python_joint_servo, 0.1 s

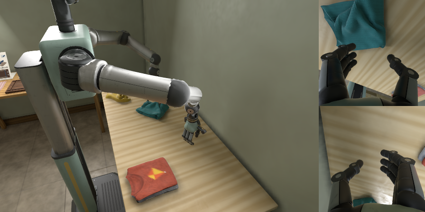R joints 82 32 -114 79 -55 -8 -61, 597 -220 124, 14 -1 -99, -93 -34 -13, 42, tips 0 -31 145, 23 29 147, 0 29 147, -23 28 147. L joints 78 39 -103 96 -70 -12 -93, 504 208 152, 1 0 -100, 51 -86 0, 76, tips 0 48 145, 23 -46 147, 0 -46 146, -23 -46 146. Torso joints 915. Base. Camera 139 -887 897, 28 77 -57, 94 -34 0
right.servo_j([1.426, 0.554, -1.991, 1.386, -0.967, -0.146, -1.071])
right.gripper.move(0.042)
right.move_thumb(0.000, -0.031, 0.145)
right.move_index(0.023, 0.029, 0.147)
right.move_middle(0.000, 0.029, 0.147)
right.move_ring(-0.023, 0.028, 0.147)
left.servo_j([1.365, 0.674, -1.804, 1.669, -1.218, -0.204, -1.631])
left.gripper.move(0.076)
left.move_thumb(0.000, 0.048, 0.145)
left.move_index(0.023, -0.046, 0.147)
left.move_middle(0.000, -0.046, 0.146)
left.move_ring(-0.023, -0.046, 0.146)
torso.move(0.915)
base.move(0.000, 0.000, 0.000)

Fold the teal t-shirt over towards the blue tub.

right.servo_j([1.425, 0.556, -1.992, 1.386, -0.965, -0.145, -1.073])
right.move_thumb(0.000, -0.030, 0.145)
right.move_middle(0.000, 0.028, 0.147)
right.move_ring(-0.023, 0.029, 0.147)
left.servo_j([1.365, 0.671, -1.804, 1.668, -1.220, -0.204, -1.628])
left.gripper.move(0.077)
base.move(0.003, 0.052, 0.000)
